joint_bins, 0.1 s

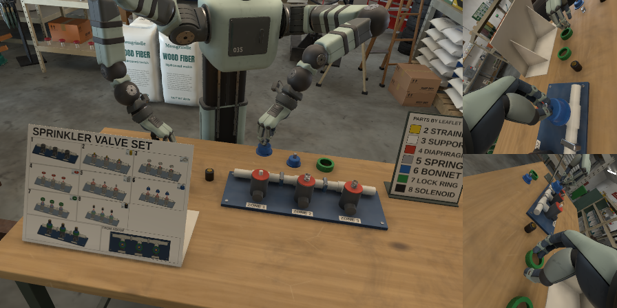R joints 147 46 -42 129 -30 -10 -108, 302 -337 103, 0 0 -100, 62 78 0, 29, tips 12 19 104, 20 60 105, 5 60 106, -8 33 55. L joints 105 21 67 111 34 6 -71, 425 -50 162, 0 -1 -100, -36 93 -1, 3, tips 13 -31 104, 20 -46 106, 5 -46 105, -8 -36 47. Torso joints 800. Base. Camera 1171 -449 707, -76 30 -58, 33 94 4

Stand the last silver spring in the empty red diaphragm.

129 134 113 118 121 117 121 90 128 128 128 128 128 128 128 128 128 128 128 128 130 133 127 118 128 116 119 0 128 128 128 128 128 128 128 128 128 128 128 128 129 128 128 128
